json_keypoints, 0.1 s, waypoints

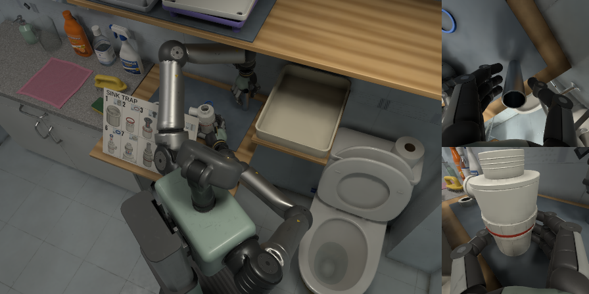R 332 446 47, 25 94 -22, 97 -26 2, 61, tips 0 -45 145, 23 37 146, 0 33 146, -23 33 146. L 530 442 91, 1 0 -100, 97 -24 1, 44, tips 0 31 145, 23 -30 147, 0 -30 147, -23 -31 147. Base. Camera -128 -430 1339, 28 48 -83, 83 -56 -4
{"right": {"points": [301.4, 332.5, 72.5, 292.9, 456.0, 45.9, 370.8, 435.3, 47.2], "thumb": [0.0, -44.9, 144.9], "index": [23.0, 36.6, 146.0], "middle": [0.0, 33.5, 145.7], "ring": [-23.0, 33.2, 145.8]}, "left": {"points": [528.6, 441.4, 210.9, 560.8, 434.0, 91.1, 498.5, 449.2, 90.6], "thumb": [0.0, 31.3, 145.1], "index": [23.0, -30.3, 147.0], "middle": [0.0, -30.5, 147.0], "ring": [-23.0, -30.6, 146.8]}, "base": [0.0, 0.0, 0.000]}

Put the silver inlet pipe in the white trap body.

{"right": {"points": [300.7, 332.1, 72.0, 299.3, 453.8, 45.6, 363.1, 436.9, 46.8], "thumb": [0.0, -11.1, 137.9], "index": [23.0, 18.7, 141.8], "middle": [0.0, 18.9, 143.3], "ring": [-23.0, 18.5, 143.3]}, "left": {"points": [529.6, 441.4, 207.9, 561.4, 434.3, 87.8, 497.7, 449.6, 87.9], "thumb": [0.0, 32.5, 145.3], "index": [23.0, -30.8, 147.1], "middle": [0.0, -31.0, 147.1], "ring": [-23.0, -30.7, 146.9]}, "base": [-0.5, 0.7, 0.000]}
